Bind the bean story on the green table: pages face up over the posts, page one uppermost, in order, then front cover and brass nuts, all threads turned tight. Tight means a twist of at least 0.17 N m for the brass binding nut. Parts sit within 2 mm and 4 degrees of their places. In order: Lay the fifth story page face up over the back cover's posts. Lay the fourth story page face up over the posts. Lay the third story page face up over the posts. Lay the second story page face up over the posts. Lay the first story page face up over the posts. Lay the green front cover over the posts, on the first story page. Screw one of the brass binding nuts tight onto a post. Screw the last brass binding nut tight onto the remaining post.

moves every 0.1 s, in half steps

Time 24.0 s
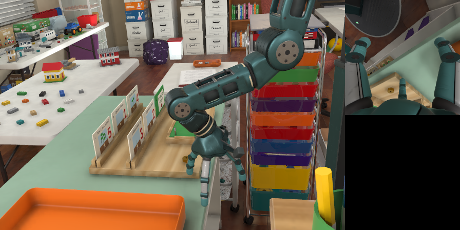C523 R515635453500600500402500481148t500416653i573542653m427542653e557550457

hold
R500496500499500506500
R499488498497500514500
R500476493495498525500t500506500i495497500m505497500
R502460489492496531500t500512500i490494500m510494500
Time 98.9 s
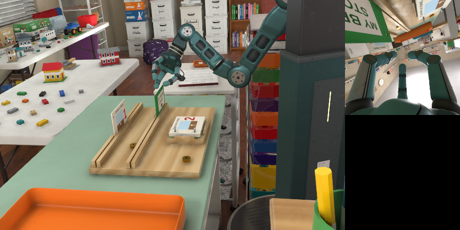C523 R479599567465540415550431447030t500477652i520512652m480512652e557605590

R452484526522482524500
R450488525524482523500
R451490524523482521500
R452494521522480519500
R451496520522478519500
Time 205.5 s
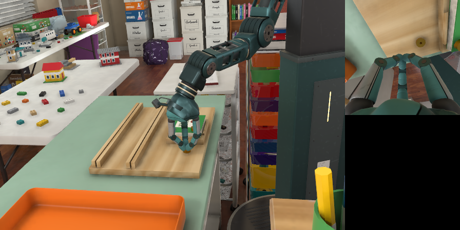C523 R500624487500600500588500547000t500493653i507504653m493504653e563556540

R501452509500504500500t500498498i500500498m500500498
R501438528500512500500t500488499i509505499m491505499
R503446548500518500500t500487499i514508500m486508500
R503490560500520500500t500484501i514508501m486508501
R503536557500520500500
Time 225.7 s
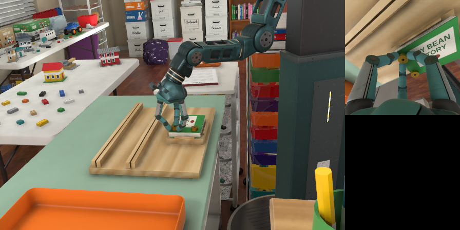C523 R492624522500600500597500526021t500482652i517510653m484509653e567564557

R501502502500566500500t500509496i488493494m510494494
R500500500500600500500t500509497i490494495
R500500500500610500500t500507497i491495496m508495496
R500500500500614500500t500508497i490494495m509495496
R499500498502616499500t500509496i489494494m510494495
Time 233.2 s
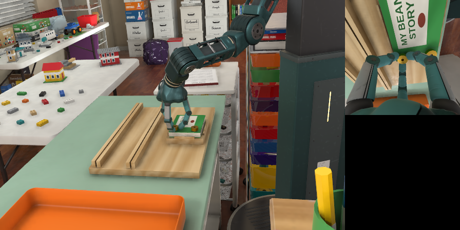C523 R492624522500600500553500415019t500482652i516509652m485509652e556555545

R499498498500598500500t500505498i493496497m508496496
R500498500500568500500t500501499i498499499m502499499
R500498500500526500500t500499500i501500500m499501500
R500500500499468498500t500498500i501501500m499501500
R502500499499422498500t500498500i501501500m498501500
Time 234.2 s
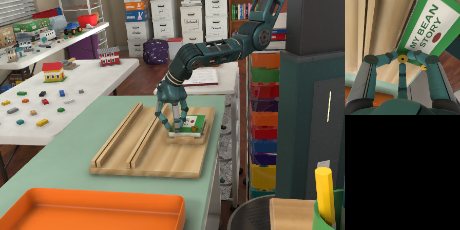C523 R492624521501600500598499479025t500479652i518510653m482510653e564561552

R500500504499394503500
R499500503501418502500t500500499i499500499m505497500
R498500501500450500500t500503498i494497497m504498497
R500502500500506500500t500506497i490494495m509495495
R499502503500562500500t500507497i488493494m510494494
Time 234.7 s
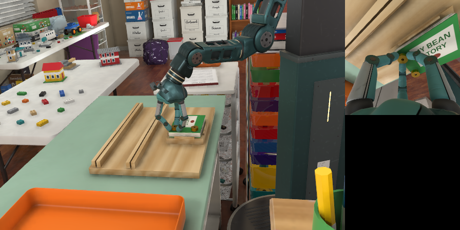C523 R492624522500600500599500516020t500482652i516509653m485509653e567564557

R500500500500598500500t500506498i490494495
R500500500500610500500
R500500500500614500500t500507498i490494495
R499500498500614500500t500508497i488493494m512493494
R499500498500614500500
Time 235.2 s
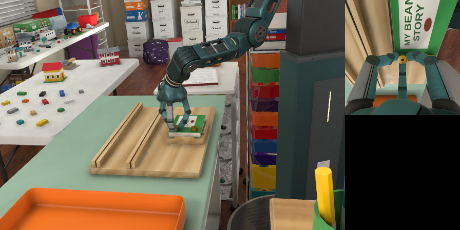C523 R492624522500600500566500425019t500482652i516509653m485509653e559557547

R499498498500612500500
R500498500502594499500t500504498i493496497m507496497
R500498500502562499500t500501500i499500500m501500500
R500498500500514500500t500499500i501500500m499500500
R500500500499456498500t500498500i501501500m498501500
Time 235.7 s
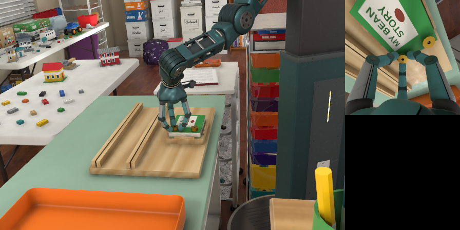C523 R492624522500600500521500402022t500481653i518510653m484509653e547544539

R502500499499414498500t500498499i501501499
R502500499500396500500t500498500i502501500m497502500
R501500502499388503500t500498500i502501500
R501500502498386501500t500499500i502501500
R501500502500388500500t500503500i496497499m504497499
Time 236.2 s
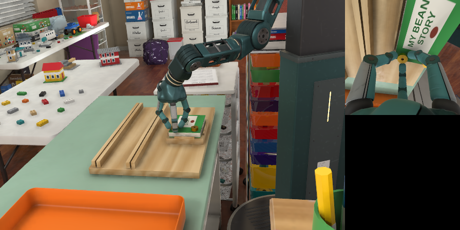C523 R492624521501600500593499463028t500478652i520511653m481511653e562560550

R501500502500390500500t500505500i494497499m506497499
R499500503498398501500
R498500501499424503500t500499500i500500499m502499500
R498500501501460502500t500503498i495497497m504498497
R500502500500518500500t500506497i490495495m509495495
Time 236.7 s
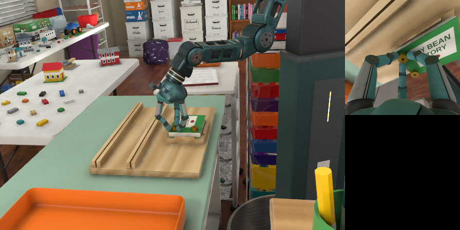C523 R492624522500600500597500525021t500481652i517510652m484509652e567565557

R501502502499570498500t500507497
R500500500500600500500t500505498i492495496
R500500500502612499500t500506498i491495496
R500500500500614500500i490494495m510494495
R500500500501616502500t500507497i489494495m511494495
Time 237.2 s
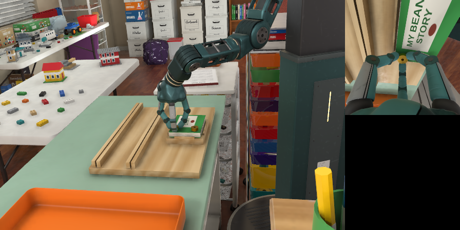C523 R492624522500600499578500437019t500482652i516509652m485509652e561559549

R499500498501614502500
R499500498500610500500
R500498500500588500500t500503499i495497498m505497498
R500498500502554499500t500500501i499500500m499500500
R499500498499502498500t500499500i501500500m499501500
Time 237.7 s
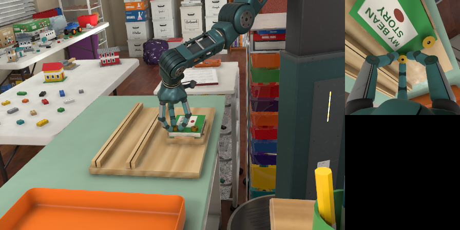C523 R492624522500600501515501401021t500481653i517510653m484509652e547544539

R499500498499446498500t500498500i501501500m498501500
R503500501500410500500t500498499i501501499
R503498501500394500500
R501500502498388501500
R501500502498386501500m499501500
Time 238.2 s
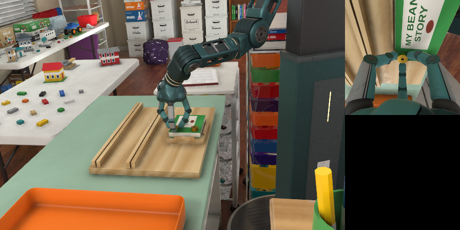C523 R492624522500600500585499448025t500479652i519511652m483510652e560558548

R501502502500386500500t500503501i497498501m504498500
R498500501501392502500
R498500501499402503500t500504500
R499500503498430501500t500502499i497498499m502499499
R499500503500462500500t500504497i493496496m506496496
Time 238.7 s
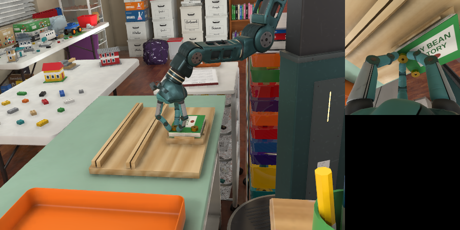C523 R492624522500600500596500526022t500481652i517510653m484509653e567564557

R498500501500484500500t500507497i489494494m511494494
Rt500508497i489494494m512493494
Rt500507497
hold
R500500500500510500500
R501500502500546500500
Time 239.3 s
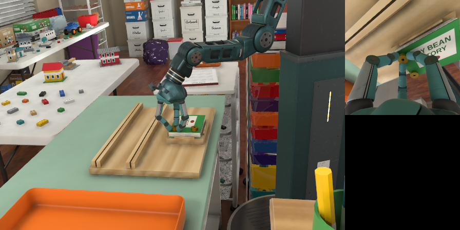C523 R492624522500600500596500528019t500482652i516509652m485509652e567565558

R501500502502582499500
R500500500502604499500
R499498498500612500500
R499498498501614502500
R499498498501614502500
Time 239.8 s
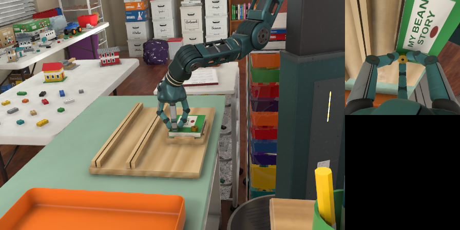C523 R492624522500600500582500442019t500482652i516509652m485509652e561559548

R499498498500612500500
R501498497500608500500t500506498i491495496m509495495
R500498500500582500500t500502499i496498498m504498498
R500498500500546500500t500499500i501500500m499500500
R500498500500490500500
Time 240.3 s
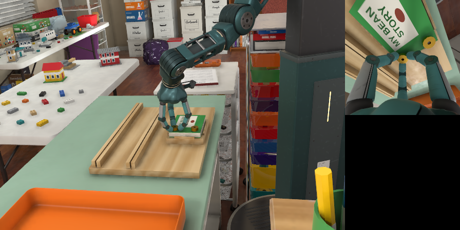C523 R492624522500600500516500401021t500481652i517510653m485509652e547544539

R500498500499438498500t500498500i501501500m498501500
R502500499500404500500t500498500i501501500m498501500
R503500501500392500500
R501502502500388500500
R499502503500384500500m498501500
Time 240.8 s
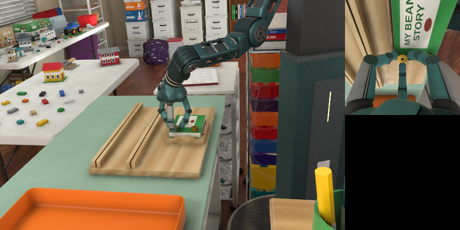C523 R492624522501600500582499442026t500478652i519511653m483510653e560558548

R501500502500386500500t500504500i495497500m504497500
R501500502498392501500
R498500501499408503500t500504501i495497500
R498500501499438503500t500501499i497498498m502499499
R498500501500482500500t500504498i493496496m506496496
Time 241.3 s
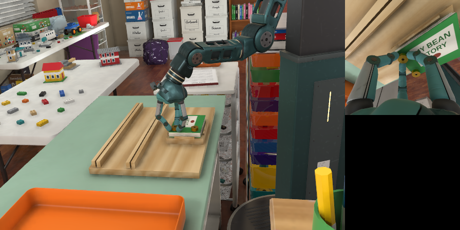C523 R492624522500600500597500524021t500481653i517510654m484509653e567564557

R501500502500540500500t500506496i488493493m511494494
R500500500500586500500
R500500500500606500500t500505498i491495496m508495496
R500498500500612500500i490495496m509495496
R500498500502616499500t500506498i489494495m510494495
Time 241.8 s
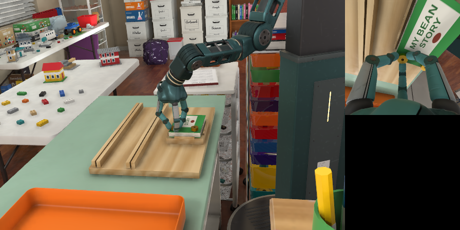C523 R492624522500600499590500457020t500481652i516509653m485509652e563561551

R499498498502614499500t500508497i488493494m511494494
R499498498500612500500
R499498498500604500500t500506498i491495496m509495496
R500498500500576500500t500502499i497498499m503498499
R500498500502536499500t500499500i501500500m499500500
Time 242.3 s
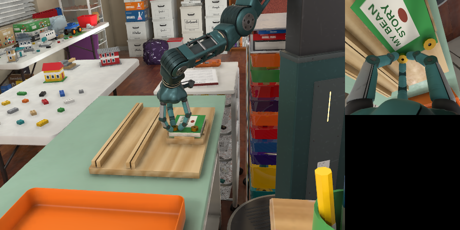C523 R492624522500600500520500402020t500482652i516509653m485509653e547545540

R499498498500478500500t500498500i501501500m499501500
R499498498500428500500t500498500i501501500m498501500
R503500501500402500500t500498500i501501499m497501500
R503500501500390500500
R501500502498386501500
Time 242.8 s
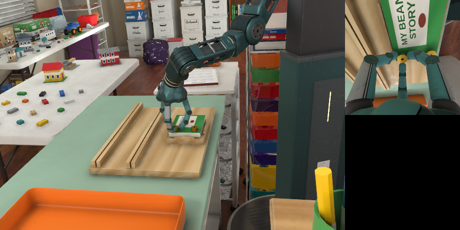C523 R492624521501600500571500430026t500478652i519511653m482510653e558556546

R499500503498386501500t500501500i499499500m501499500
R501500502500390500500t500505500i496497500m505497500
R501502502501394502500
R499500503499414503500t500502500i498499500m505497500
R499500503498444501500t500502499i496498498m503498498
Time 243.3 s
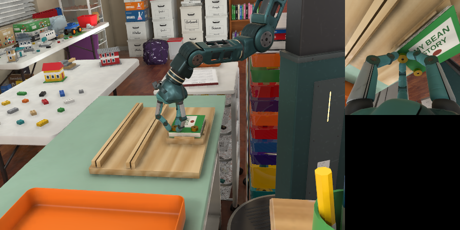C523 R492624522500600500598500517022t500481653i517510653m484509654e567564557

R499500503500494500500t500505498i492495496m507496496
R501502502502552499500t500507496i489494494m511494493
R500500500502590499500t500506497i492495496m509495495
R500500500500606500500i492495496m509495495
R499500498500614500500t500506497i491495495m510494495
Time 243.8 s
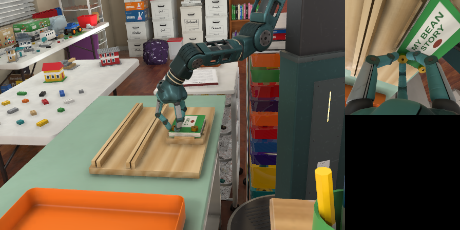C523 R492624522501600500596499472020t500482652i516509652m485509652e564562552

R499498498501616502500t500507497i489494495m511494494
R499498498501614502500t500508497m511494494
R499498498500612500500
R499498498500600500500t500505498i493496497m507496497
R500498500500570500500t500501499i498499499m502499499
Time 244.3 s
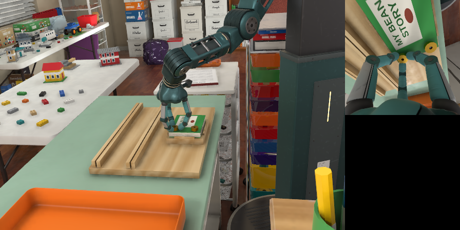C523 R492624522500600500528500404019t500482652i516509652m485509652e549547540

R500498500500526500500t500499500i501500500m499500500
R500498500500466500500t500498500i501501500m499501500
R502500499499422498500t500498500i501501500m498501500
R503500501500398500500
R500500500500388500500
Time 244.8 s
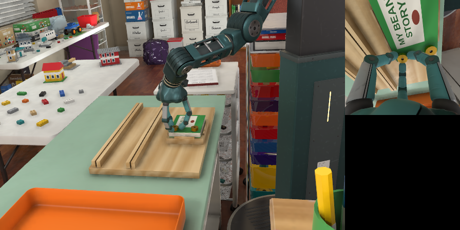C523 R492624522500600500558500419025t500479652i518511653m483510653e555554544

R501500502500386500500
R501500502500386500500t500501501i498499500m502499500
R501500502498390501500t500504501i495497500m505497500
R499500503498396501500
R498500501499418503500t500501500i499500500m505497500
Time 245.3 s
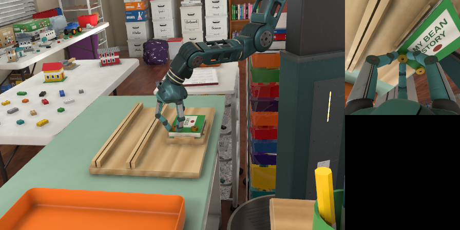C523 R492624522501600500600499506022t500480654i517510654m484509653e567564556

R498500501501448502500t500504498i494497497m504498498
R498500501500476500500t500507496i490494494m509495494
R499502503500492500500t500509495i486492492m512493492
Rt500508496
hold
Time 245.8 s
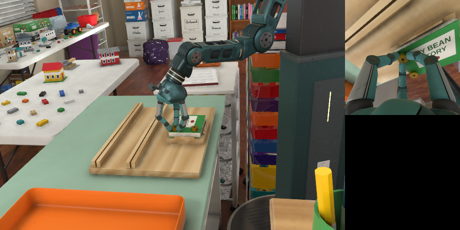C523 R492624522500600500595500531019t500482652i516509652m485509652e567565558

R498498501500502500500i488493494m511494494
R500498500500530500500
R500500500500570500500
R500500500500598500500
R500498500500610500500
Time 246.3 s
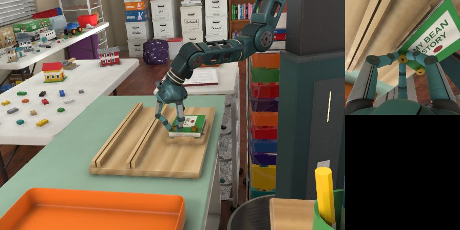C523 R492624522500600500599500488019t500482652i516509652m485509652e566563554

R502500499500614500500
R499500498500616500500
R499498498500614500500
R499498498502610499500
R499498498502594499500t500504498i493497497m507497497
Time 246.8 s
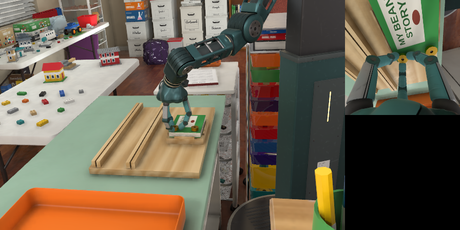C523 R492624522500600500541500409019t500482652i516509652m485509652e552550542

R500498500500562500500t500501500i499500500m501500500
R500498500500514500500t500499500i501500500m499500500
R502498499500456500500t500499500i501501500m499501500
R502500499500414500500t500498499i501501499m498501499
R503500501500396500500m498501500
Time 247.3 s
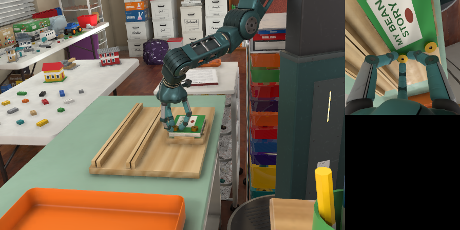C523 R492624522500600500545500411024t500480652i518511653m483510652e553551542

R501500502500388500500t500499500i501501500m498501500
R501500502500386500500t500499500
R501502502498386501500t500501501i497498500m502499500
R501500502498390501500t500504501i495497500m504498500
R499500503500398500500
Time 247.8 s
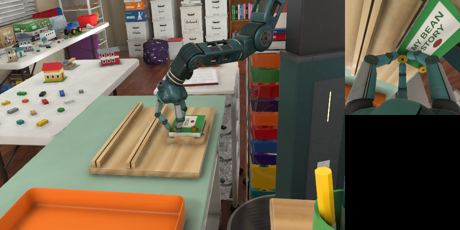C523 R492624522500600500600500492023t500480653i518510653m483510652e566563554

R498500501501424502500t500500499i499500500m504498500
R498500501499460503500t500503498i495497497m504498498
R500500500500518500500t500506497i491495495m508495495
R501502502499572498500t500504499i493496497m505497497
R500500500500600500500t500504498m505497497
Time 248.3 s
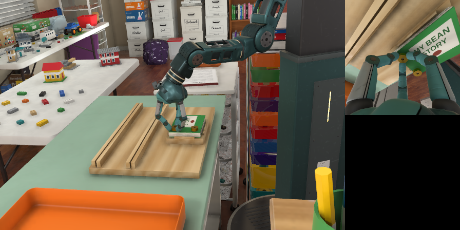C523 R492624522500600500600500503020t500482652i517510653m485509652e567564556

R500500500500610500500t500505498i493496496m506497497
R500500500500614500500t500506498i492495496m507496497
R499500498500616500500t500507497i490495495m509495495
R499500498502614499500i490494495m510494495
R499498498502610499500t500507497
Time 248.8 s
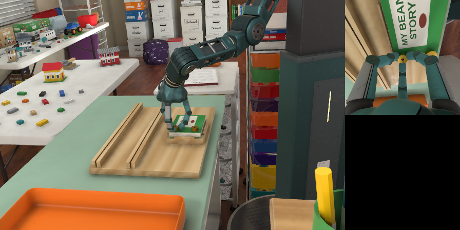C523 R492624522500600500555500416019t500482652i516509652m485509652e555553544

R499498498500588500500t500503499i495497498m505497498
R500498500500556500500t500499500i501500500m499500500
R500498500500502500500m499501500
R500500500500446500500t500498500i501501500m498501500
R502500499500408500500t500498500i501501500m498501500
